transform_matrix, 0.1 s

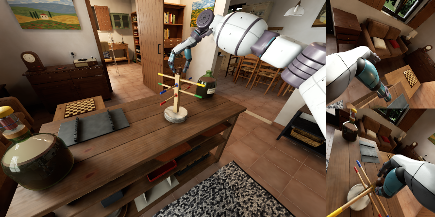R 832 -435 338, 1 0 -100, 54 84 0, 36, tips 21 30 153, 34 87 154, 9 86 154. L 650 532 358, 78 -36 -51, -23 -92 31, 119, tips 21 14 152, 30 -130 154, 6 -130 154. Base. Camera 246 -40 522, 75 -37 -55, -44 -90 0
right matrix: -0.840 0.543 0.011 0.832 0.543 0.840 -0.003 -0.435 -0.011 0.003 -1.000 0.338; gripper: 0.036; thumb: 0.021 0.030 0.153; index: 0.034 0.087 0.154; middle: 0.009 0.086 0.154
left matrix: 0.583 -0.225 0.781 0.650 0.130 -0.923 -0.363 0.532 0.802 0.314 -0.509 0.358; gripper: 0.119; thumb: 0.021 0.014 0.152; index: 0.030 -0.130 0.154; middle: 0.006 -0.130 0.154
base: 0.000 0.000 0.000

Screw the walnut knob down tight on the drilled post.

right matrix: -0.843 0.538 0.005 0.831 0.538 0.843 0.000 -0.435 -0.004 0.003 -1.000 0.340; gripper: 0.014; thumb: 0.021 0.037 0.153; index: 0.034 0.079 0.154; middle: 0.009 0.081 0.154
left matrix: 0.582 -0.226 0.781 0.649 0.130 -0.922 -0.364 0.533 0.803 0.314 -0.507 0.359
